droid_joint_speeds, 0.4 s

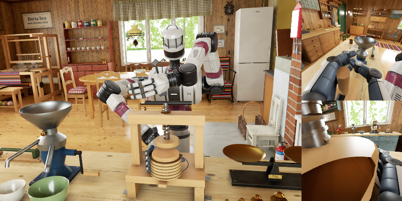R joints 113 15 49 94 -20 58 47, 762 20 143, 91 42 -4, 42 -91 0, 115, tips 0 -67 147, 23 66 148, 0 66 148, -23 66 148. L joints 157 -9 12 79 94 -54 -25, 700 -111 409, 32 -92 -21, -95 -33 0, 0, tips 0 4 143, 23 2 146, 0 -10 149, -23 -4 146. Torso joints 140. Camera 1629 156 607, -95 -20 -24, -19 98 -5

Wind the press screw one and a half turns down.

[0.01, -0.04, 0.01, 0.11, 0.07, 0.12, -0.07, 0.21, 0.000, 0.003, -0.002, 0.000, -0.002, -0.002, 0.000, 0.000, 0.000, 0.000, 0.000, 0.000, 0.00, 0.00, 0.00, 0.00, 0.00, 0.00, 0.00, 1.00, 0.000, 0.000, 0.000, 0.000, 0.000, 0.000, 0.000, 0.000, 0.000, 0.000, 0.000, 0.000, 0.000]
